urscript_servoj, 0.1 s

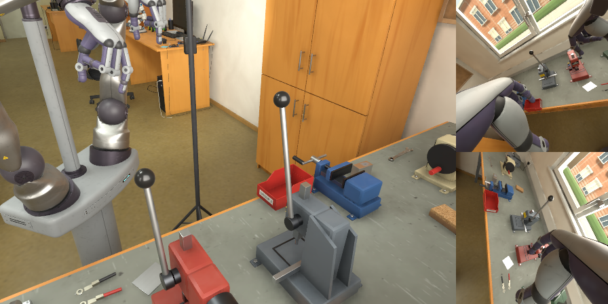R joints -48 2 82 -41 96 32, 352 -212 464, -17 -22 -96, 98 1 -17, 44, tips 17 6 137, 27 97 138, 5 36 99, -11 30 89. L joints -66 5 77 -37 90 44, 315 61 510, 0 0 -100, -98 22 0, 46, tips 17 -4 137, 27 -96 138, 6 -36 99, -11 -31 89. Camera 823 -764 677, -27 82 -50, 95 32 1
servoj([-0.8312, 0.0409, 1.4325, -0.7123, 1.6745, 0.5640]) # right
rq_move(148) # right
set_thumb([0.017, 0.006, 0.137]) # right
set_index([0.027, 0.097, 0.138]) # right
set_middle([0.005, 0.036, 0.099]) # right
set_ring([-0.011, 0.030, 0.089]) # right
servoj([-1.1545, 0.0922, 1.3476, -0.6415, 1.5752, 0.7744]) # left
rq_move(144) # left
set_thumb([0.017, -0.004, 0.137]) # left
set_index([0.027, -0.096, 0.138]) # left
set_middle([0.006, -0.036, 0.099]) # left
set_ring([-0.011, -0.031, 0.089]) # left

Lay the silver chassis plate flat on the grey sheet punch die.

servoj([-0.7518, 0.1114, 1.4558, -0.6674, 1.6517, 0.3058]) # right
rq_move(173) # right
set_thumb([0.018, 0.014, 0.134]) # right
set_index([0.027, 0.091, 0.137]) # right
set_ring([-0.011, 0.030, 0.088]) # right
servoj([-1.1532, 0.0927, 1.3465, -0.6403, 1.5753, 0.7731]) # left
rq_move(158) # left
set_thumb([0.017, -0.009, 0.137]) # left
set_index([0.027, -0.092, 0.138]) # left
set_middle([0.005, -0.036, 0.098]) # left
